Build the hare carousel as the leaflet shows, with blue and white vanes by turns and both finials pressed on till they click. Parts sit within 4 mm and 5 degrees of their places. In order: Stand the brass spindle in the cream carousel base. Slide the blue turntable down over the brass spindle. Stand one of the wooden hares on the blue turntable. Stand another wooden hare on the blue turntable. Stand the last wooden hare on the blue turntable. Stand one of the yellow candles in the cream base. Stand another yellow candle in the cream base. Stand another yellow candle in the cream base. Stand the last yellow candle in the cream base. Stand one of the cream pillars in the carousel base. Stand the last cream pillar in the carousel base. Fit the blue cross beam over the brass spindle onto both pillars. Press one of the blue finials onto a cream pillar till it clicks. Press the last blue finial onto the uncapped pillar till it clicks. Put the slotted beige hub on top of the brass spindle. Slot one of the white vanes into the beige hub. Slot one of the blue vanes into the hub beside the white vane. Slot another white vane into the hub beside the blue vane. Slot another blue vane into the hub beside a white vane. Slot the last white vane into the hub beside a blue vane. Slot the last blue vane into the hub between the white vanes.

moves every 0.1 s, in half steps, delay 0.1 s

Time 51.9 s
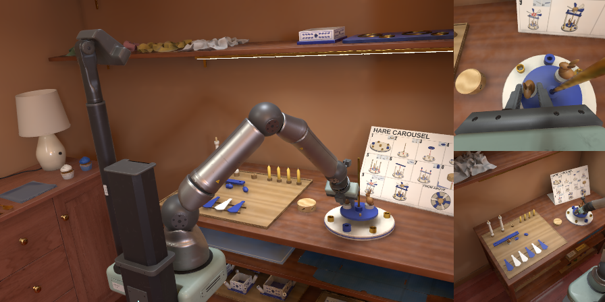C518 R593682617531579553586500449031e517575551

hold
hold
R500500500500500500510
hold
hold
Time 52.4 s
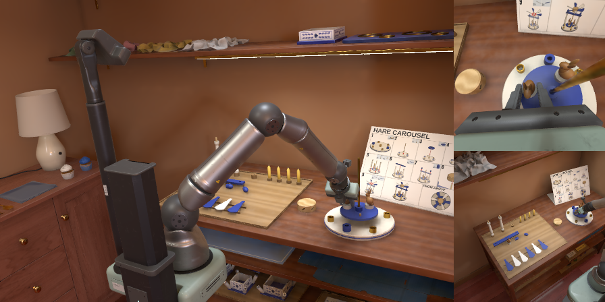C518 R593682617531579553586500449041e517575551

hold
R497496497
R494488492
R490474482
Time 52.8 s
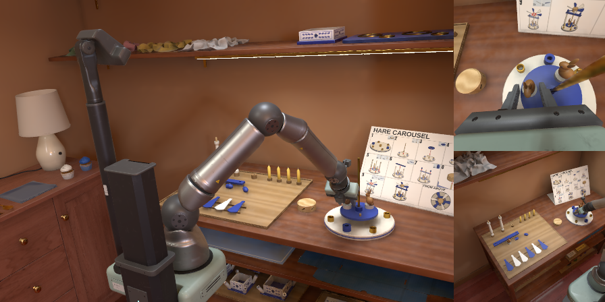C518 R592681616531579553586500449041e516574550

R485458472
R483452471500500500507
R488458481
R490464493
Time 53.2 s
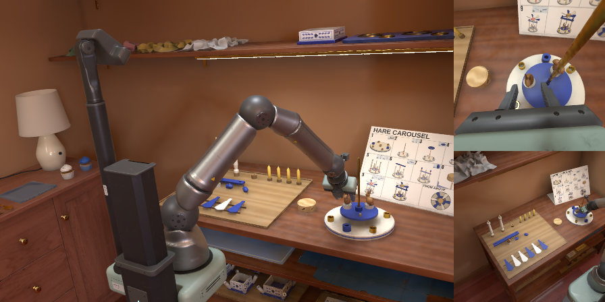C518 R589672611531579553586500449048e510567548

R487466505499500501500
R471470522497500503500
R449476543494502503500
R431486556493502504500
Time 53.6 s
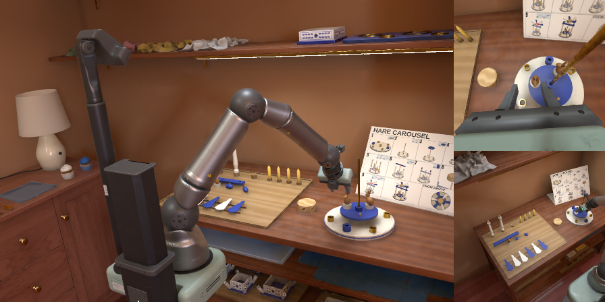C518 R583665616530581551586500449048e502562552

R420496565492502506500
R419506566488502507500
R416510566488502507500
R416512566489502509500
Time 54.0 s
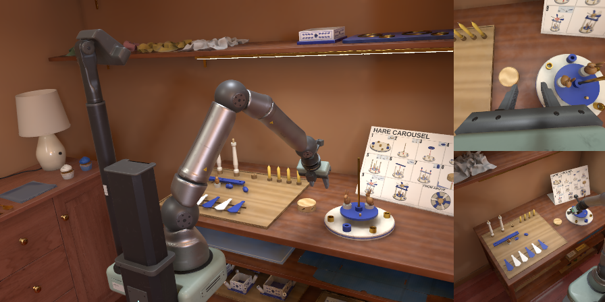C518 R565665630527586544585501448048e491558565

R416512566488502510500
R416510569486500509500
R416510566488500507500
R417512565489502506500
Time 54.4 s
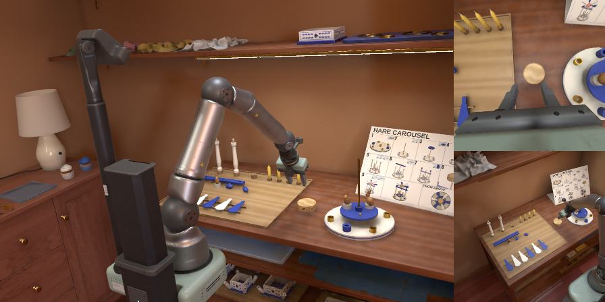C518 R546668645521591536585501447048e481557578

R417512568490502505500
R416510569492502506500
R417510568
R417510568497502503500
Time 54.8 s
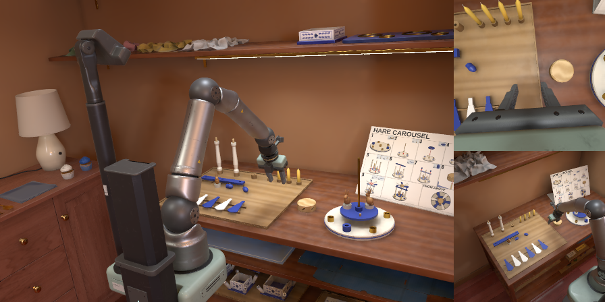C518 R528670660518594530584501445048e471559588

R417510568
R419510569e445516544
R417510571503502497500e442518541
R417508571504502496500e445518536
